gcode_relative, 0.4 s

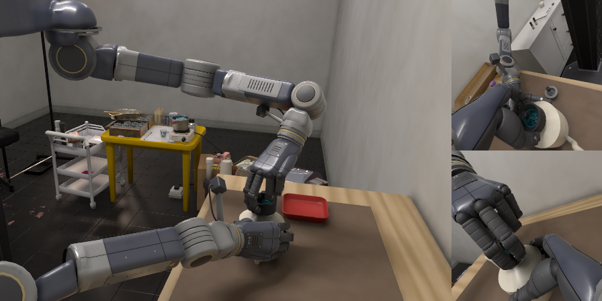R 554 92 924, -4 91 -42, 100 4 0, 94, tips 15 -7 124, 21 103 125, 4 100 127, -13 98 123, -28 96 107. L 554 98 986, 0 -1 -100, 55 84 -1, 53, tips 15 -11 125, 24 -80 126, 6 -79 126, -10 -41 66, -21 -39 60. Base. Camera 578 -670 1388, -14 92 -36, 99 16 5

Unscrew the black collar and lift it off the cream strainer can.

T1 G91 G1 X-0.2 Y0.5 Z0.1 A0.0 B0.0 C0.0 S78.5
T2 G91 G1 X-1.1 Y1.3 Z-0.7 A0.6 B-0.3 C36.6 S35.2
T2 M100 (thumb) 3.4 -30.2 -8.0
T2 M100 (index) -1.9 14.8 -3.1
T2 M100 (middle) 0.0 13.2 -4.8
T2 M100 (ring) 0.0 0.0 -2.4
T2 M100 (little) 0.8 0.0 -3.1
